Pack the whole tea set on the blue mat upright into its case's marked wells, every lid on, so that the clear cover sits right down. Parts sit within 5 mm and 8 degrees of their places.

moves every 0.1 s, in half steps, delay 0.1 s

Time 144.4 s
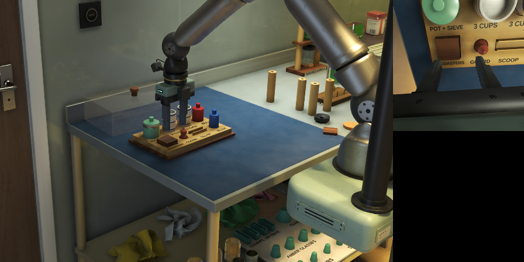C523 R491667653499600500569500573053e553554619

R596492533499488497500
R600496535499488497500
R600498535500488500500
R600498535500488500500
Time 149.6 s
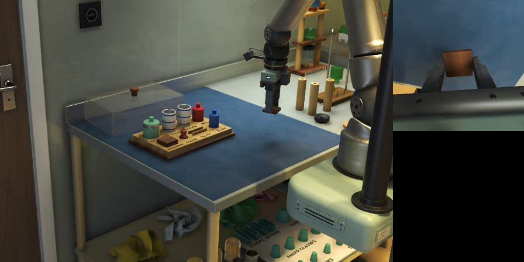C523 R561663677500600500544500590043e592538624

R400492465500512500500e463508497
R398494464499512502500
R400496465499512502500
R398498464500510500500
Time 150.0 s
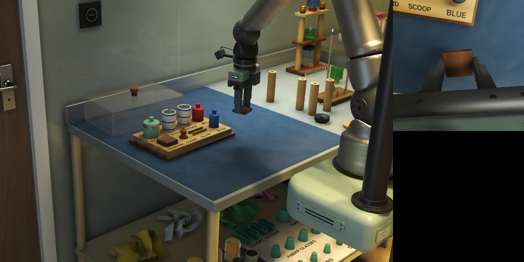C523 R535661668500600500554500584043e583539622

R398502464500510500500
R400506465500512500500
R400508465500512500500
R400512465499512502500
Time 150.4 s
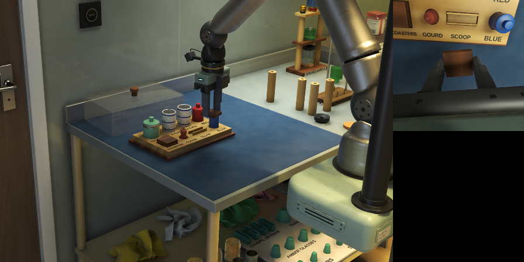C523 R515661661501600500560499580043e570544621

R402518466499512502500
R405526468502512501500
R419536471502510501500
R437542477499510502500
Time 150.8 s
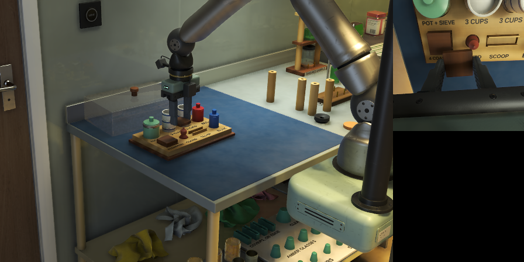C523 R490666653501600500568499573043e556552621

R463536488
R487528495502504501500
R500514500502502501500
hold
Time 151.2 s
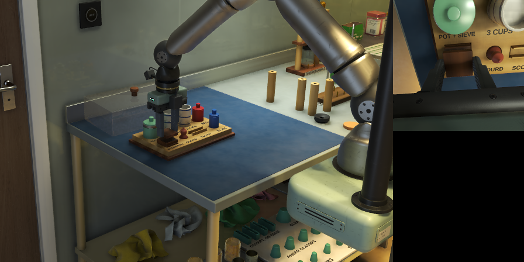C523 R484673651500600500571500570043e548558621

hold
R500500500
R500502500
R500508500
